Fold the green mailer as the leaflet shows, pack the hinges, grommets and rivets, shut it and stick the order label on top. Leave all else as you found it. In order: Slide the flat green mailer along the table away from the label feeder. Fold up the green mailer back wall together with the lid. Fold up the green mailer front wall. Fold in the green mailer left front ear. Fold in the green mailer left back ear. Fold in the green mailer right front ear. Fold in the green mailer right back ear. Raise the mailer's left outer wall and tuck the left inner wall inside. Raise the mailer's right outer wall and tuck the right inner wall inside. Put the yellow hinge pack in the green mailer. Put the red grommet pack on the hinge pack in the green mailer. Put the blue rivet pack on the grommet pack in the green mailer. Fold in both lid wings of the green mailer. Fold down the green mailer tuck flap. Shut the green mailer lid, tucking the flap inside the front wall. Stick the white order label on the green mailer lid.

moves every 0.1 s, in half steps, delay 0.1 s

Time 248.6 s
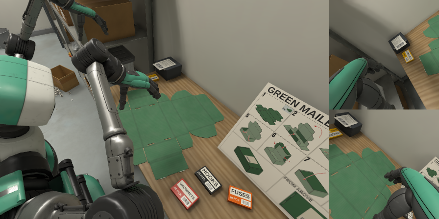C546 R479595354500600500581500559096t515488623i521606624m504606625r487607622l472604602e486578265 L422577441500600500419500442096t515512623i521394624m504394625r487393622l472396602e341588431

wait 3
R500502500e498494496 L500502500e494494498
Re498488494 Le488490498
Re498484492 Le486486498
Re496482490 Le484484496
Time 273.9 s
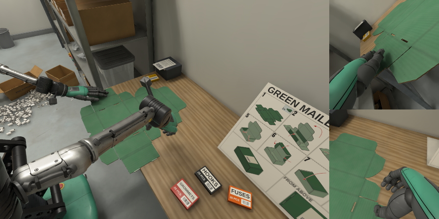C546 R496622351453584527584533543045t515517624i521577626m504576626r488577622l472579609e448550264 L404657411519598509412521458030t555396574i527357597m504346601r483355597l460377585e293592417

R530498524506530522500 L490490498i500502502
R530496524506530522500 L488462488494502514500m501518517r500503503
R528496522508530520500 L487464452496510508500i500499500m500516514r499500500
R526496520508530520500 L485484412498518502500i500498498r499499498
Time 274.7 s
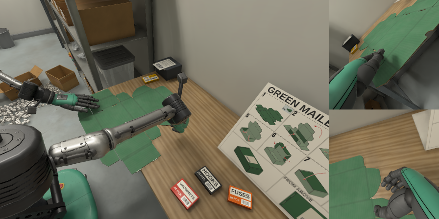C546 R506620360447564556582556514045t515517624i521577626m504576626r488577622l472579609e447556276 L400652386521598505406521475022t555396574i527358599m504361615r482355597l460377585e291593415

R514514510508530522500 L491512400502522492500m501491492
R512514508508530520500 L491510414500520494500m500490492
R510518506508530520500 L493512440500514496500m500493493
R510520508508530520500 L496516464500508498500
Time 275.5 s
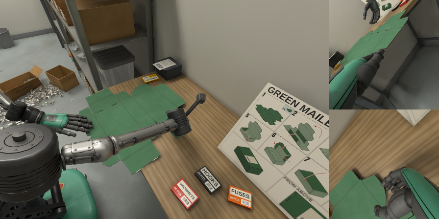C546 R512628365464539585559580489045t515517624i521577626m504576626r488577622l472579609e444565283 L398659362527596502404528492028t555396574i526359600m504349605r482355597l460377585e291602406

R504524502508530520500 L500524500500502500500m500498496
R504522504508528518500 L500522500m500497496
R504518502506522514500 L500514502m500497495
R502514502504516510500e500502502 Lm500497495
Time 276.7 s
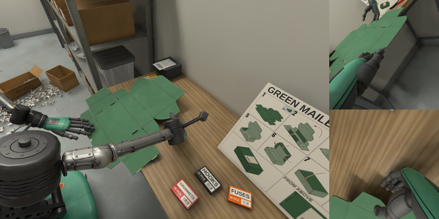C546 R513633366480527594542589483045t515517624i521577626m504576626r488577622l472579609e443569283 L398663362528596502404528493030t555396574i526359600m505344597r482355597l460377585e291602404

R471506548524496504500 Lm500503505
R467504552526500506500
R467504550526504510500e482536510
R472504546524506512500e482536510 L500494498500498500500m500501501
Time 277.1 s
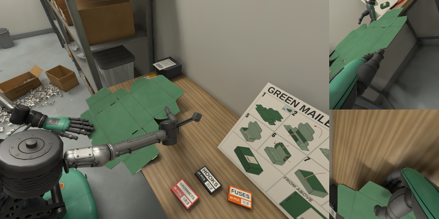C546 R507632377479508597538592501045t515517624i521577626m504576626r488575622l472579609e440576287 L398663362528596502404528493029t555396574i526359600m504345601r482355597l460377585e291603404

R478504538522506512500e480528524 L502468494500494502500
R482506528518502512500r499504500e478516538 L510440490498490504500
R488506516e484510532 L528428496498488506500m500498498
Ri500499500r498504500e492508514 L546434508500486508500m500498498
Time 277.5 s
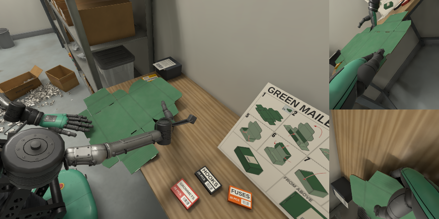C546 R504632383481496598532594510045t515517624i521577626m504576626r488575622l472579609e437579293 L400653361525597503404526486028t555396574i526359600m504348604r482356598l460377585e294604404

Rr498505500 L568456529500488508500m500498497
Rm500501499 L582482545498490508500m500498498
R496508502r498505499 L587496553498490506500e576510505
R496508502502500502500r498506499 L583500551500492504500m500498498e572504503
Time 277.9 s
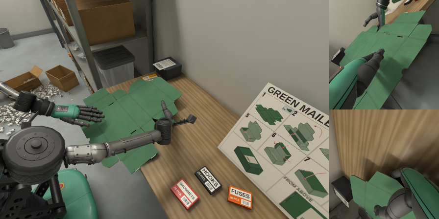C546 R504631383481496598532594510044t515517624i521576626m504576625r488575622l472579609e436579293 L414648367520598504404520479029t556396574i526359600m504347603r482356598l460377585e304606404

L570506543500494504500m500498497e558504499
L554516533500494504500m500499498e542502494
Rr498506500 L532532520m500500499
R494508500504500500500m500500501 L516544510m500501502
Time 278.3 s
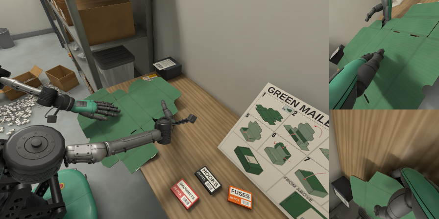C546 R504631383481496598531594510045t515517624i521576626m504576625r488576621l472579609e436579294 L427650375516599505405517475029t556396574i526359600m504345600r482356598l460377585e317607404

R490500496510496492500 L506550506
R488490494516492486500r498506500 L504546504
R488484492518490486500 L500534502m500501501
R492482492516490488500 Li501500500r500501501
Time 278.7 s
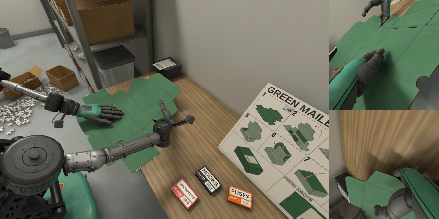C546 R502630382477491597537591517046t515517624i521578626m504578626r486581621l472579609e437580289 L429657376520598505405521475032t556396574i526355596m504343598r482354596l460377585e317609401

R494482494516490488500m500498499r501497500 Li501500500
R494482496514490486500i499497499r502496500 Li501501501m500504505r500502502
R492482494512490486500m500497499r501496500 Lm500505506
R490480492512490486500 Li501502502m500506507r500502503
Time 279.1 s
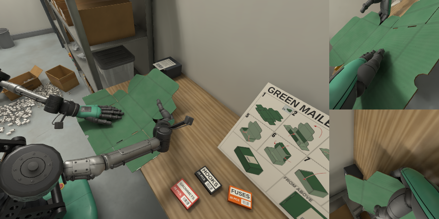C546 R500626381469484594544585529046t515517624i521577625m504578625r487579621l472579609e437583286 L429658376521598506406522475033t556396574i526354594m504342597r482353594l460377585e316609401

R490482490510492486500i500497500e496516476 Li501502501m500507508
R488482490510492484500e496518474 Li502502501m500508508r500502504
R484476486512490476500r501499500e496516462 Li502502500m501508509r500504505
R478472482514490470500m499497500e499516450 Li502501500m501507508
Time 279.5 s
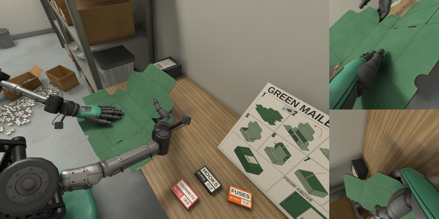C546 R497621378459481589554574540045t515517624i521576625m504577625r487578621l472579609e436586279 L429657376522597506406522475033t556396574i527354594m504344597r482353595l460377585e316609401

R474472478514490466500e497516446 Li502500498m500507508r500502503
R472472478512488464500e495514450 Li501501499m500508509r500503504
R472474478510488464500 Li501501499r500505506
R472478478510490464500 Li500502501m500509511r500506507
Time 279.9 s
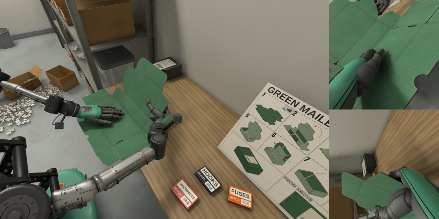C546 R491616374449485585566557549044t515517624i521576625m503576626r488577621l472579609e435588270 L429658376521598506406522475033t556396574i528355592m504343597r482353595l460377585e317609401

R470482476508492464500m501498499 Li500502503m500510511r500507507
R470486476508492464500 Li499502504m500510511r500506506
R470488476508492464500i500499500 Lm500511512
R468488474508492464500 Li499502503m500513514
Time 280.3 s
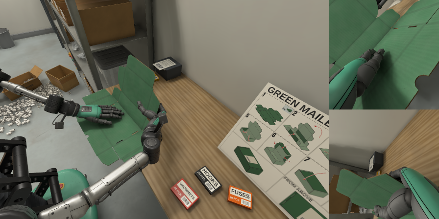C546 R484612369442495581575535556044t515517624i521575625m504576625r488577621l472579609e433591261 L429657376521597507406522475032t556396574i528356594m504344598r482354596l460377585e317609401

R466490474506494464500i501500500 Li499502503
R466494472504496464500 Li499502503m500512513r501505506
R464496472504496464500 Li499502503m500513514
R462500472504498462500r499499500 Li499502504r501505506
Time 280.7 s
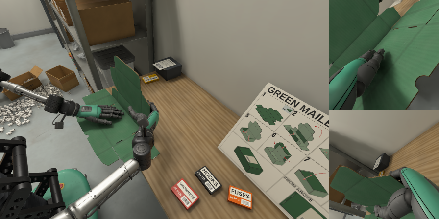C546 R477611363439509579579512560044t515517624i522576625m504576625r488578621l472579609e429593252 L429657376522597506406523475031t556396574i527356595m504345599r482355597l460377585e317609401

R460504470506500462500i499501500e473506452 Lm501514515
R458508468506500464500e467508452
R456512466506500464500 Li499501501m501515514
R454518466508502464500 Li499501502
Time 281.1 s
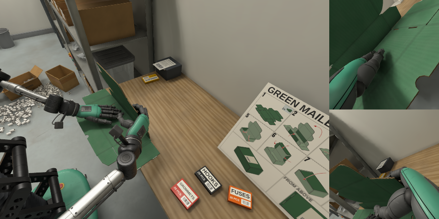C546 R467613355445524580579484559044t515517624i521576625m504576625r487578621l472579609e420595240 L429657376522597506406523475031t556396574i527356597m504345601r482355598l460377585e317609401

R454524466510502466500r500498500 Lr501504504
R456528468512502470500m500499500
R462528472510502474500r501498500 Lm501515514
R472524480508502482500m500501500 Li500502503
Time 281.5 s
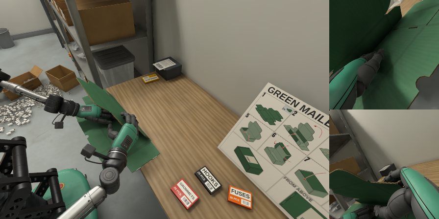C546 R458619349453531583574462556044t515517624i521576625m504575625r487578622l472579609e407602234 L430657376522597506406523475030t556396574i526356597m504346601r482356598l460377585e317609401

R486514490504500490500r501498500 Li500501501m501515514
Li500502502r501503503
R500502500r500498500 Li500501500m501515515
R500502500500500502500
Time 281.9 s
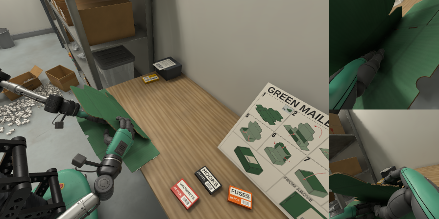C546 R456620347455531584572457555044t515517624i521576625m504576625r488577622l472579609e404604234 L430657376522597507406523475030t556396574i527356597m504346601r482356598l460377585e317609401

Li500502501
Rr500498500
R504500504l500499500 L494520500i500503503
R508500506 L498520504r501503503 B497500500
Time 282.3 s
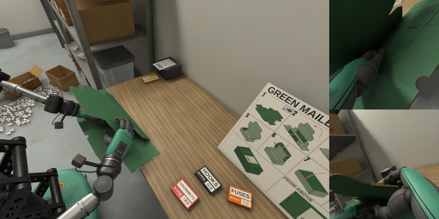C546 R456620347455531584572457555044t515517624i521576625m504576625r488577622l473579609e404604234 L430657376522597507406523475030t556396574i527357596m505345601r483356598l460377585e317609401

R512502508 L504520508 B494500500
R512502508 L506520510 B492500500
R512500508 L506520508m500516515 B492500500
Li499502503r500503504
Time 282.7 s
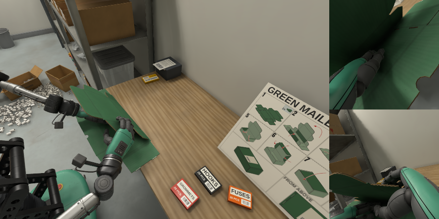C546 R456620347455531584572458555044t515517624i521576625m504576625r488576622l472579609e403604235 L429657376522597507406523475030t556396574i527357597m505346601r483356598l460377585e316609399

R504500504
Li499503503m500516515r500502503
Li500502502m500516515r500502502
Rr499499499 L494522502m500516515
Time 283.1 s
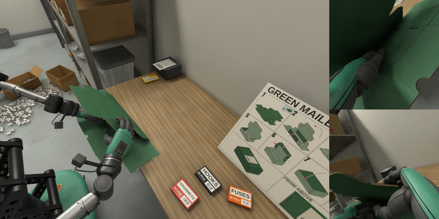C546 R456620347455531584572458555044t515517624i521576625m504576625r488576622l473579609e403604235 L429657376522597506406523475029t556396574i526358597m504346602r483356599l460377585e316609399

R502502500 Li500502503
Lm500517515r500501501
Rr500499500 Li500501502
Li500501501
Li500500501
hold
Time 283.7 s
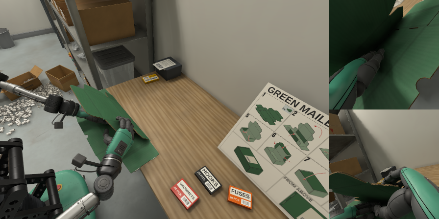C546 R456620347455531584572457555044t515517624i521576625m504576625r487577621l473579609e403604235 L430657376523597506406523475030t556396574i527357598m504347602r483356599l460377585e316609399

L502500502500500500500r500501500
L502504502500500502500i500501500r500501500
R504502502 L498518502496500512500i500499499m500514512r500499499
R504502502500502500500 L494530502492500520500m500512510r500498498
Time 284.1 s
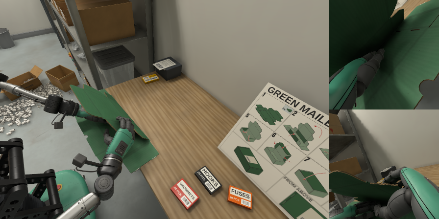C546 R456620347455531584572458555044t515517624i521576625m504576625r487577621l473579609e403604235 L430656376525597507407526476027t556396574i527358598m504351607r483357599l460377585e315609399

R506504504500504500500r501500500 L498532506494502518500m500512510
R508504506500506502500 L504528510496504516500m500513512
R510504506498506502500 L510526512496504514500
R510504506498506502500 L512524514496504514500i500503503
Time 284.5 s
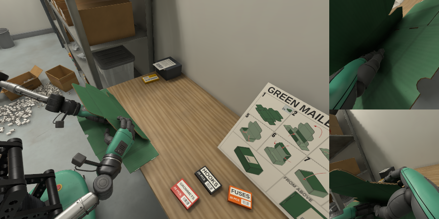C546 R457621348457531585574458552044t515517624i521576625m504576625r488577621l473579609e403605236 L431657377523597506405524478030t556396574i527356596m504346601r483355597l460377585e317609400

R510502504500506500500 L510524514496506516500r500501502
R508502504500506500500r499499500 L508522512i500502502r500500501
R506502504500504500500l500501500 L504524510496502516500i500500499
R506502504 L502524508496502516500
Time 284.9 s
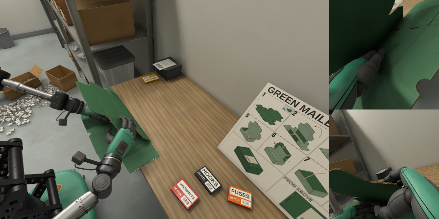C546 R458621349461531587576458549044t515517624i521576625m504576625r488577622l473579609e402605236 L434657379524597505405524482030t556396574i527356596m505346601r483355597l460377585e319607401

R506502502500502502500 L500524506m500515515r499500500
R504502502l500499500 Li500501501r499500499
hold
Rr500498500 Lm500517516r500501501
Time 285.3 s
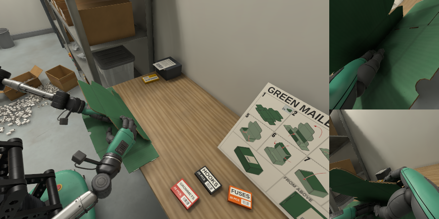C546 R459621349462531587577458549044t515517624i521576625m504576625r487577622l473579609e402605236 L434657379523597505404524483031t556396574i527356595m505345600r482354596l460377585e319607401

hold
Li500501502
R504504502 Lm499517516
R506504504
Lm499517516
hold
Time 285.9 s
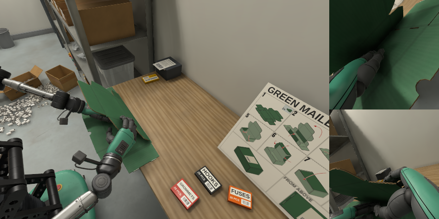C546 R459621349462531587577458549044t515517624i521576625m504576625r487577622l473579609e402605236 L434657379524597505404524483031t556396574i527356596m505346601r482355597l460377585e319607401

Li500502502m499518516r501501501
hold
R510496508496500506500
R520484518490500514500 Lm499518516
R530474528484500524500
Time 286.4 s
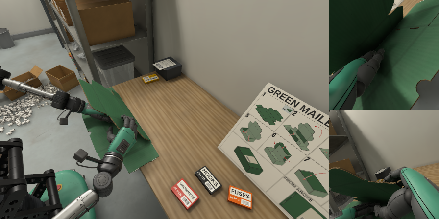C546 R460619351460532586578463550044t515517624i521576625m504576625r487577622l473579609e406603236 L434657379524597505405524483030t556396574i527357597m504346602r483355597l460377585e319607401

R540470536480500528500
R550472537478500530500
R562478535474500530500 Li500501501
R572486531470500526500e580426537 Lr500500501
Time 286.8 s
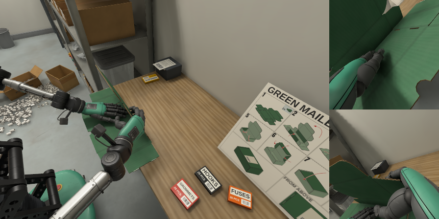C546 R468614357453534582583485554044t515517624i521576625m504576625r487576622l473579609e419594237 L434657379524597505405524483030t556396574i527357597m504347602r483355597l460377585e319607401

R580494523468502522500e570432547
R584500515464502516500r500501500 Lm500518517
R584504507462500508500 Lr500500499
R578504493462498500500
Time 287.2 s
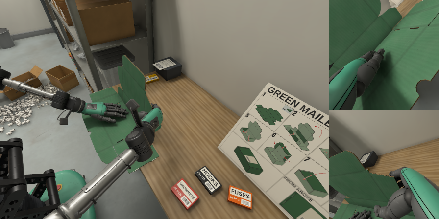C546 R484613360448546572583510554045t515517624i521577625m504576625r487576622l473579609e433580247 L434657379524597505405524483030t556396574i527357597m504346602r483355598l460377585e319607401

R570504477462496492500
R558504467466494484500 Lm499517516
R546504464468492478500
R526506466472488476500 Lr499499498
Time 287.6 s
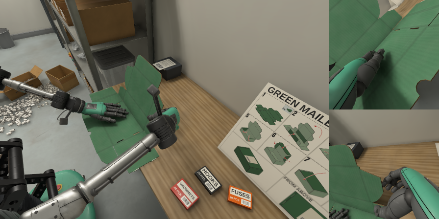C546 R498614353451568554583517554045t515517624i521577625m504576625r487577622l473579609e440571256 L434657379524597505405524483030t556396574i527357597m504346602r483356599l460377585e319607401

R504506474478482474500 Li500500501m500516515r499499497
R482506484484476474500 L496508502r499499497
R470506488488474476500 L496480504r500499497
R464506492490474476500 L490462500496500514500r500498495
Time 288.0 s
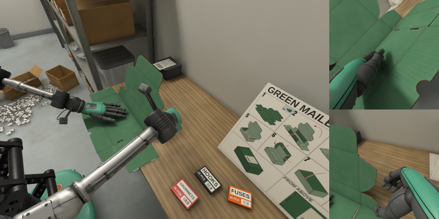C546 R496615348459583537576510564045t515517624i521577625m504576625r487577622l473579609e440568252 L434655379521598504404522482028t556396574i527357598m505350606r482357600l460377585e320606402

R460506492490472476500 L478456494496504508500i500500499m499513510r500497496
R456506494490472476500 L450470483498508498500m499506504r500498497
R456506498492470476500e498490482 L420490475500514490500i500500499m500492493r500500501e422484523
R458508504492468478500 L398510469500518486500i500501500m500487489e398480521
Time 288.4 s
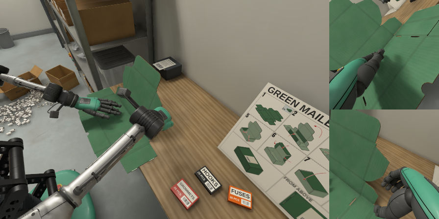C546 R488618346469592523563502578045t515517624i521577625m504576625r487577622l473579609e439567247 L424649377523597503404523488022t556396574i526359600m504360615r482353596l460377585e310604407

R460510512494468480500 L392516465500520484500i500501500m500487488r500502502e388474513
R462514518496468484500 L390516463498520482500i500497496m500492492r500500499e388468503
R464516524496466486500 L390514463498520482500r500500499e390462497
R464518530498464488500 L392518463500520482500r500500499e394462485
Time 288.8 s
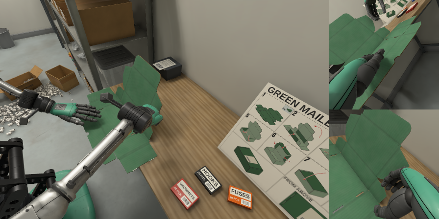C546 R481620348476596514545498589045t515517624i521577625m504576625r487577622l473579609e439567247 L405651371535594499406535500027t556396574i526361602m504347603r482355597l460377585e293599408

R466518534498464488500 L396524465500520480500i501496495r500500501
R468518536498464488500 L422546471498518480500r500500501
R468520536498464488500 L462580482498516482500
R468520536500464490500 L494594494498512486500
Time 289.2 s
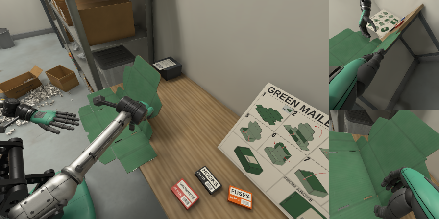C546 R474624355483598506520497598045t515517624i521577625m504576625r487577622l473579609e440569254 L387659364548588493413548512028t556396574i527360601m504346602r482355597l460377585e271594401

R468520534500464490500 L512580500498506490500i500497496
R468518534498462490500 L532548502498500494500
R468518534498462488500 L548520503500498496500i500501500
R468518536498464488500 L556502503500496498500i500497496
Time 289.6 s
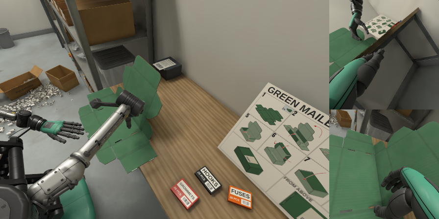C546 R467628363490599501492498600045t515517624i521577625m504576625r487577622l473579609e440572262 L392672364553584491417554514029t556396574i526359601m504346602r482355598l460377585e271606379

R466520534498466490500 L556496503500496500500
R470518530500470490500 L540496502
R476520524500474492500
R482522516498482494500 L502498500
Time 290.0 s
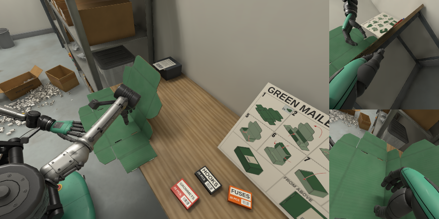C546 R460633370499600499466501594045t515517624i521577625m504576625r487577622l473579609e440575272 L402672365554584492417554512029t556396574i526359601m504346602r482355598l460377585e280610383

R488526510500488496500
R494530504e496506510 Li500501500
R500532500e498506508 Li501497496
R502530500500500500500
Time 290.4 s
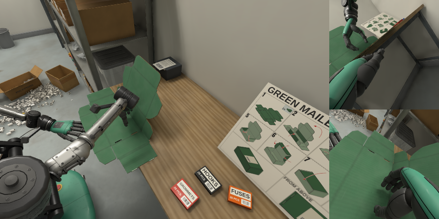C546 R459638371500600498461502592045t515517624i521577625m504576625r487577622l473579609e439576275 L402672365554584492417554512028t556396574i526361602m504346602r482355598l460377585e280610383

R498532500
R498528500 L500500500
R500530500 Li500497496
R500530498m500501501 Li500501500
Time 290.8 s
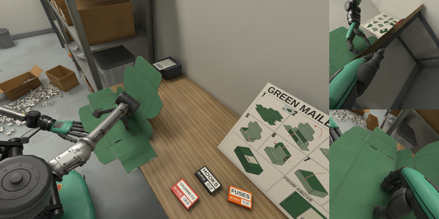C546 R459643372500600500461500592043t515517624i521575625m504575624r487577622l473578609e437579277 L402672365554584492417555513029t556396574i527359600m504346602r482355598l460377585e280610383

Rt500501500l499501500 Li500497496
hold
R502530494i500503501m500503501
Rt500502500
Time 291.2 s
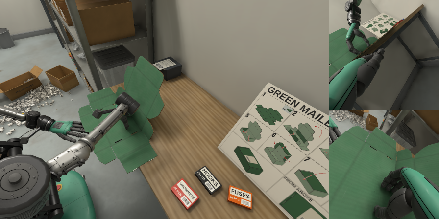C546 R459643372500600500461500592043t515516624i521574625m504574624r487577622l473579609e437579277 L401672365554584492417555513029t556396574i526359601m504346602r482355598l460377585e280610383

Ri500504502m499504502 Li500501500
Rt500503500 Li500497496
Ri500505502m499505502 L506502502
hold
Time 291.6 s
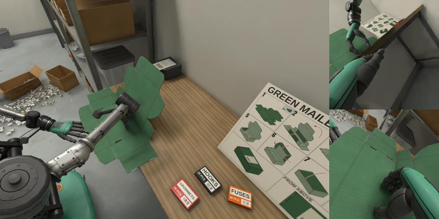C546 R459643372500600501461499592043t515516624i521574625m504575625r487577622l472579609e437579277 L402672365554584492417555513028t556396574i526360601m504346602r482355598l460377585e280610383

Ri500506501
Rm500505501 Li500501500
Rt500503500 L504500504i501498497
Ri500507500 L502496502500498500500i501497496
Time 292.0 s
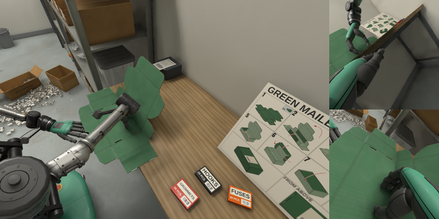C546 R459643372500600501461499592043t515517624i521575626m504576625r487577622l472579609e437579277 L402672364554584492417555513028t556396574i526361602m504346602r482355598l460377585e281610383

L492480494500496502500
L484462490500494502500
Rm500504502 L490450492500494502500
Ri499507501 L504444498500492502500i500497496m500499498r500501500e501474556
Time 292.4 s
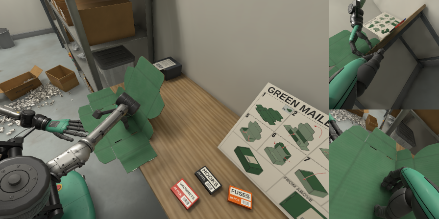C546 R459643372500600500461500592044t515517624i521575625m504576625r487577622l472579609e437579277 L399667363553584494416554510028t556396574i527360601m504347603r482355598l460377585e278608385

L514440504500490506500m501499498r500501500e521472572
L520440510500488512500r500499498
L524442514502486518500r500495495
L528442514502486522500m500495495r500493493
